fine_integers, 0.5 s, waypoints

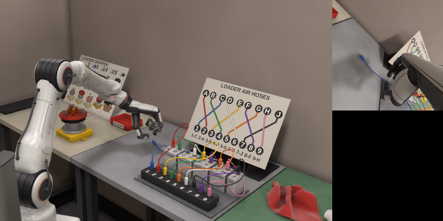R 690 -223 102, -13 -34 -93, 72 -68 15, 8, tips 24 45 155, 25 88 157, 9 62 105, -14 57 94, -30 56 84. Base. Camera -938 -658 890, 91 21 -36, 23 -97 2
69033,-22327,10209,26341,10941,-3628,821,2413,4546,15474,2485,8790,15686,929,6202,10482,-1427,5735,9380,-3047,5586,8409,0,0,0

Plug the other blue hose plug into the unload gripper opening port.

78340,-20976,8627,29765,9092,2871,805,2418,4555,15474,2479,8749,15678,923,6231,10502,-1430,5739,9418,-2951,5554,8393,1,-1,1
